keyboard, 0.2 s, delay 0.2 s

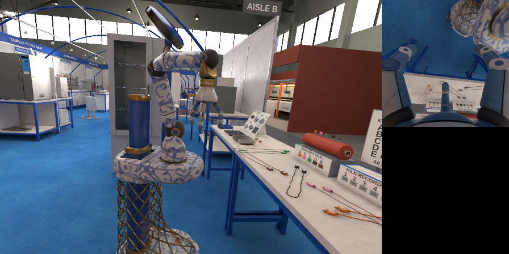R 62 133 718, 0 100 0, 27 0 96, 119, tips 0 -68 147, 58 34 147, -58 34 147. Base. Camera 1325, 1 20 98, 100 -6 0

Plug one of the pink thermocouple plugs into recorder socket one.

> x10 thumb 0 2 0 index -1 -1 0 middle 2 -1 0 B 35 -12 1.8
